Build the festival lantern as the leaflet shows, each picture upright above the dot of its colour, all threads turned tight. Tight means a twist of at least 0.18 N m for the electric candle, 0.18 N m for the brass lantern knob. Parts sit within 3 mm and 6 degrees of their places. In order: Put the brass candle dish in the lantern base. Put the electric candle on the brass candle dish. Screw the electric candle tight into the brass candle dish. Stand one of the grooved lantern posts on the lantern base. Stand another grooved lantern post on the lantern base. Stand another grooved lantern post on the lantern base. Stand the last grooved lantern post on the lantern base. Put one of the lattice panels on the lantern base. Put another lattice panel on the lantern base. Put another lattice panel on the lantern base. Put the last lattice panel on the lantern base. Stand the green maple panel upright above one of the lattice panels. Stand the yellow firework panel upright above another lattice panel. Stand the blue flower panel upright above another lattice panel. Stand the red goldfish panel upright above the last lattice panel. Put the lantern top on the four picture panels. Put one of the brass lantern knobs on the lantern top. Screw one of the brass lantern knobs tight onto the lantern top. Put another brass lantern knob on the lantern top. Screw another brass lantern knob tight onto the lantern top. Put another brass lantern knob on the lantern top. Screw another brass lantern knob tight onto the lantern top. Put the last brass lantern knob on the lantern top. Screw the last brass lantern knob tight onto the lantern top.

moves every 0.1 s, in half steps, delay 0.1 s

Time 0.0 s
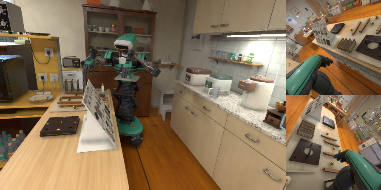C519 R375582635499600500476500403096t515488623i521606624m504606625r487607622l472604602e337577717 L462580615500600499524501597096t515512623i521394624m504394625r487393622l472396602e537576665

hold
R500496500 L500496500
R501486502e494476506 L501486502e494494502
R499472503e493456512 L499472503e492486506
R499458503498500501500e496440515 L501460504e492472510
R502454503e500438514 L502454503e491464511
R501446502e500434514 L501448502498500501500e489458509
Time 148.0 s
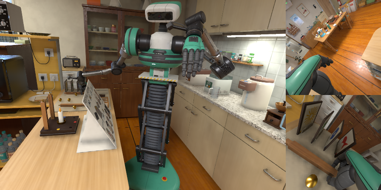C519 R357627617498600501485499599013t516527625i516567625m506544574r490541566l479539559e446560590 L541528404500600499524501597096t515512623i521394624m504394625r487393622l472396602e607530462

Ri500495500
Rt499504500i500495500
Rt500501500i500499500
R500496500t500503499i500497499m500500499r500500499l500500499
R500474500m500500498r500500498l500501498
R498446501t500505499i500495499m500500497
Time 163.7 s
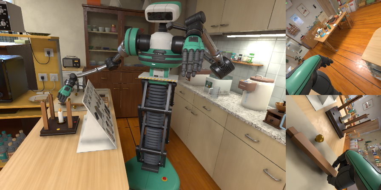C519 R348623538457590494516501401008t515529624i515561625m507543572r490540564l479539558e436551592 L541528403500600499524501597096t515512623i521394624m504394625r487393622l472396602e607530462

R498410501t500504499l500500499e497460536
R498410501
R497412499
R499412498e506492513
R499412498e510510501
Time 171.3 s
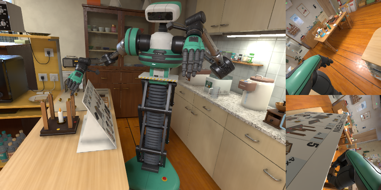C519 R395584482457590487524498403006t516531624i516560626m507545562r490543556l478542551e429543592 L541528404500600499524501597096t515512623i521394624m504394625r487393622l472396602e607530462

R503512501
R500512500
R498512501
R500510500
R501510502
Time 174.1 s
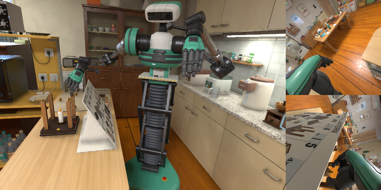C519 R396579482458590487524498403017t515524625i515570626m506543573r490541564l478540558e428543592 L541528404500600499524501597096t515512623i521394624m504394625r487393622l472396602e607530462

R500470500m500501501
Rr500499501l501500501
Rl501499501
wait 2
Rt500495501i501506501m500500506
Rt499484502i500518502m499506525
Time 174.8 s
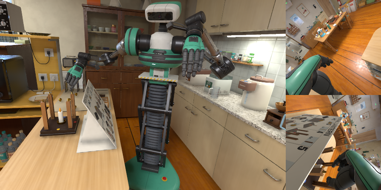C519 R396576482458590487525498403018t515524625i515570626m506544574r490540566l479539560e428542592 L541528404500600499524501597096t515512623i521394624m504394625r487393622l472396602e607530462

Rt500473501i506528500m498530545
Rt500470498i506526498m500553543
Rt501479496i505517496m502550524
Rt500489497i504508498m501531505
Rm501516500
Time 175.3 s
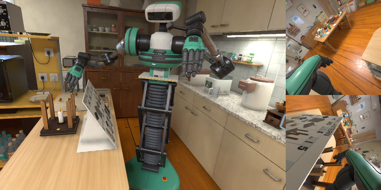C519 R396576482458590487525498403093t515490624i522602625m506595626r490540566l479539560e428542591 L541528404500600499524501597096t515512623i521394624m504394625r487393622l472396602e607530462

hold
Rm500505500
hold
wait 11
R495488518501500497500t500508502i500496501m500496500
R488482539501500494500t500514502i500491501m500491500
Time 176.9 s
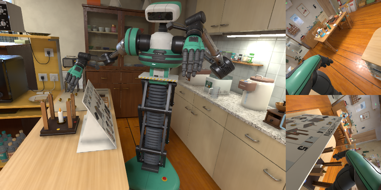C519 R396576482458590487525498403096t515488623i524605625m507607625r490540566l479539560e428542592 L541528404500600499524501597096t515512623i521394624m504394625r487393622l472396602e607530462

R480488571503500491500t500515501i500489500m500488500
R476502593504500488500t500511500m500488500
R472508605504500485500t500509499i500492499m500488500e558518540
R473512607504500485500t500511500i500489500m500488500e560526529
R482518606506500484500t500513500i500488500m500488500e557518527
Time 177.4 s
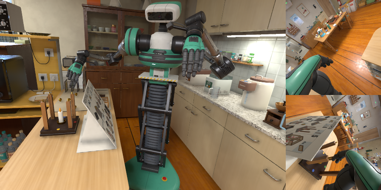C519 R391574500465593489524498403070t515506625i524591625m507591625r490540566l479539560e438544600 L541528404500600499524501597096t515512623i521394624m504394625r487393622l472396602e607530462

R495526604506500484500t500512500i500488500m500488500e555520521
R515536598507500481500t500509500i500488500m500488500e562526517
R537546588507500481500t500509500i500488500m500488500
R557552570506498484500t500509500i500489500m500489500e574520513
R572556553506498484500t500503500i500495500m500495500e581526506
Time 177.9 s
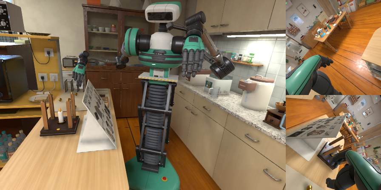C519 R392582525479598494524499403034t515522625i524571626m507571625r490540566l479539560e454550606 L541528404500600499524501597096t515512623i521394624m504394625r487393622l472396602e607530462

R582558537506500484500t500504500i500497500m500497500e581520506
R588558530506500487500t501506498i500496499m500496499r500500499l500500499
R588558528506500487500t500502500i500499500m500499500r500501500
R587558526504500488500
R584558525504500488500
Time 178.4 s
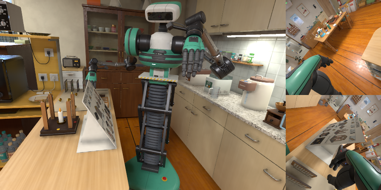C519 R412597536491600498525500403017t515531624i524563625m507563625r490540566l479539559e475553609 L541528403500600499524501597096t515512623i521394624m504394625r487393622l472396602e607530462

R576556524504500488500l500500501
R550552514
R523546506e509492503
R506528501501498497500t500501500
R498510501r500499500
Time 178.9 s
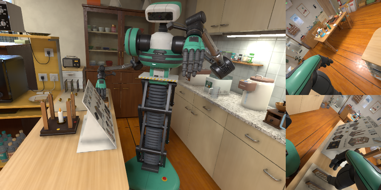C519 R428611541498600500524501403021t515529625i524564625m507564625r490541566l479539560e488550610 L542528404500600499524501597096t515512623i521394624m504394625r487393622l472396602e607530462

R497500499500500500500
hold
R501502502
R502520499
R502540499
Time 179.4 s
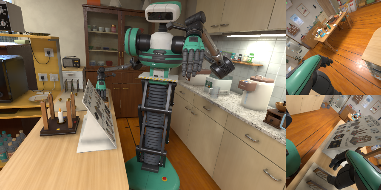C519 R428612541498600501525501403020t515530625i524564625m507564625r490540566l479539560e487550610 L541528404500600499524501597096t515512623i521394624m504394625r487393622l472396602e607530462

R501548497
R500542500
R500524500
hold
hold
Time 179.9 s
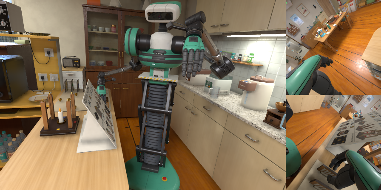C519 R428622541499600501525501403020t515530625i524564625m507564625r490540566l479539560e486553608 L541528404500600499524501597096t515512623i521394624m504394625r487393622l472396602e607530462

hold
Rt500503500i500497500m500497500
Rt500506500i500495500m500495500
Ri500494500m500495500
Rt500505500i500494500m500494500
Rt500505500i500494500m500494500
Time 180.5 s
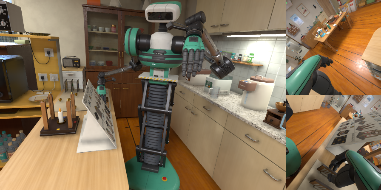C519 R428622541498600501525501403011t515534625i524560626m507560626r490540566l479539560e486553608 L541528404500600499524501597096t515512623i521394624m504394625r487393622l472396602e607530462

Rt500505500i500494500m500494500
Rt500505500i500494500m500494500
Rt500504499i499498499m500498499l500500499
Rt501510496i499497497m499497497r500501498l500501498
Rt501515494i498495497m499496496r500500497l501500497
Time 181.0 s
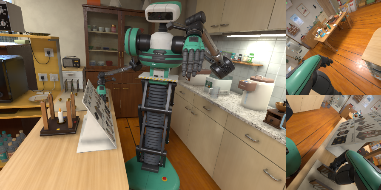C519 R428622541498600501525501403002t515537625i524554626m507554626r490540566l478539559e486553608 L541528404500600499524501597096t515512623i521394624m504394625r487393622l472396602e607530462

R500496500m499495497r500500497l501501497
R500470500i498493497m500493497r500500497
R500446500r500500497l501500498
R500438500r500500497l500500498
R498448501i499493498r500500497l500500498
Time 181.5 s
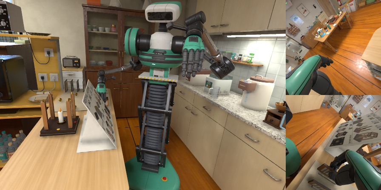C519 R428616541498600501525501403000t515539624i523554625m507555625r490540562l479540556e487551610 L541528404500600499524501597096t515512623i521394624m504394625r487393622l472396602e607530462

R498470501
R500488500r500501497l500501498
hold
hold
R500470500r499501499l500501498
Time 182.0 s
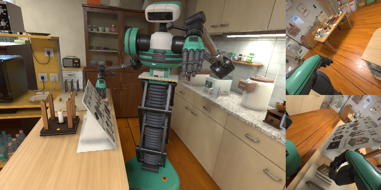C519 R428609541498600501525501403000t515539624i524554626m507555625r491541558l479541553e486549611 L541528404500600499524501597096t515512623i521394624m504394625r487393622l472396602e607530462

R497436499499502498500
R492406496500504500500
R485396488500508500500t502512496r500501499e487504499
R464408471499518498500e471534478
R442428452499530498500e446542473
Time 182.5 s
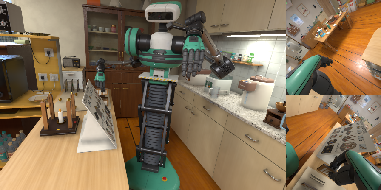C519 R427593540498600501522501403000t515539624i524554626m507555625r490542557l478542551e485547613 L542528404500600499524501597096t515512623i521394624m504394625r487393622l472396602e607530462

R428448442499538498500e429534473
R424458440498542501500
R422464441498542501500
R426464439498542501500
R429464437498540501500
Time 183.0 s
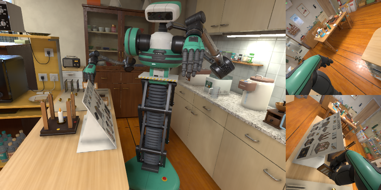C519 R410579526499600499490499400000t515539624i524554626m507554625r490542556l478542551e468555606 L541528404500600499524501597096t515512623i521394624m504394625r487393622l472396602e607530462

R431462436497540502500
R433464432499542503500
R438464429499542503500
R443464425499542503500
R447464425498542504500
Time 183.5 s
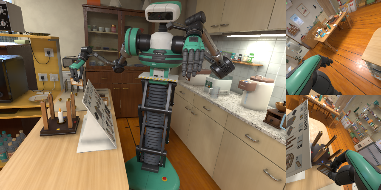C519 R392569510498600498456498410000t515539624i524554626m507554625r490542556l478542551e447557594 L541528404500600499524501597096t515512623i521394624m504394625r487393622l472396602e607530462

R452462421498540504500
R456462419499540503500
R459464414499540503500
R464464411499542503500
R468464409499542503500e424438423
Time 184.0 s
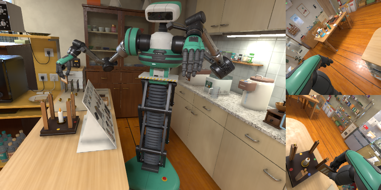C519 R380560489496600498427496432000t515539624i524554626m507554625r490542556l478542551e427551578 L541528404500600499524501597096t515512623i521394624m504394625r487393622l472396602e607530462

R471464409499540503500e429426422
R473466417498536504500
R476470425498532504500
R477480429499530503500
R477502426499532503500
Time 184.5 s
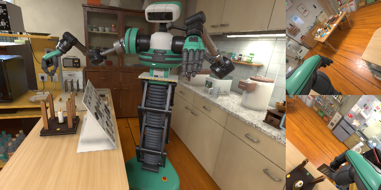C519 R372551468494600499408494460000t515539624i524554626m507554625r490542556l478542551e411534558 L541528403500600499524501597096t515512623i521394624m504394625r487393622l472396602e607530462

R482534430499528503500
R492576452499518503500
R499596481
R502586499
R502556503
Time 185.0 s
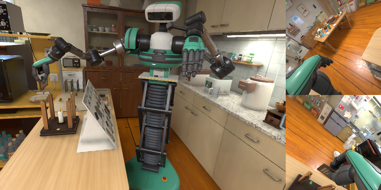C519 R368562455492600500402492480000t515539624i524554626m507554625r490542556l478542551e413537542 L541528403500600499524500597096t515512623i521394624m504394625r487393622l472396602e607530462

R501526502
R503508501
hold
R502500499
hold
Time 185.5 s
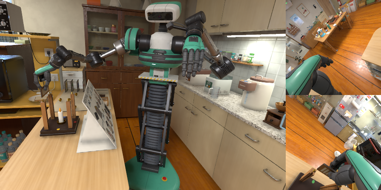C519 R368570455492600500403492479000t515539624i524554626m507554625r490542556l478542551e414540543 L541528404500600499524501597096t515512623i521394624m504394625r487393622l472396602e607530462

hold
R501506504500498500500
R502516506500496500500
R502520506
R502520503
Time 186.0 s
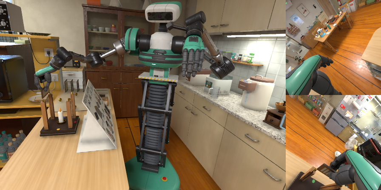C519 R368572456492600500403492477000t515539624i524554626m507554625r490542556l478542551e414540545 L541528404500600499524501597096t515512623i521394624m504394625r487393622l472396602e607530462

R501520502
R500520500
R500518500
R500518500
R501514502
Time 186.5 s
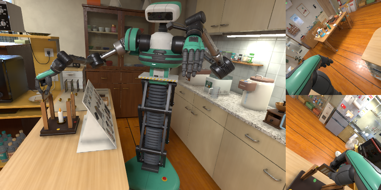C519 R368577456492600500403492477000t515539624i524554626m507554625r490542556l478542551e415541545 L541528404500600499524501597096t515512623i521394624m504394625r487393622l472396602e607530462

hold
hold
hold
R500520500499500498500
R499542498
R500558500501500497500
